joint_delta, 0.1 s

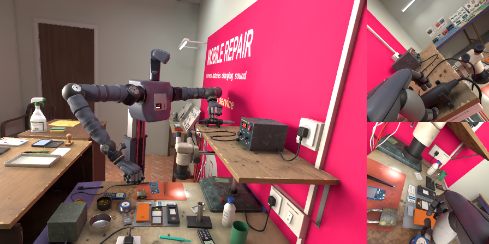R joints 42 96 -91 110 53 4 20, 380 -432 108, 16 7 -99, 91 38 17, 0, tips 17 37 106, 19 57 108, 6 43 74, -10 40 66, -22 39 60. L joints 99 49 -92 123 63 -42 42, 508 39 395, 23 -25 -94, -65 68 -34, 46, tips 15 -16 125, 23 -77 125, 6 -78 125, -10 -41 65, -22 -39 59. Torso joints 761. Base. Camera 1062 -1046 630, -56 80 -21, 80 59 9

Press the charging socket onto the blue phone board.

R515497508512500449521500t500500500i500499500m500500500r500500500l500500500 L513507506502525494488499t500501500i500500500m500500500r500501500l501500501 B500500500
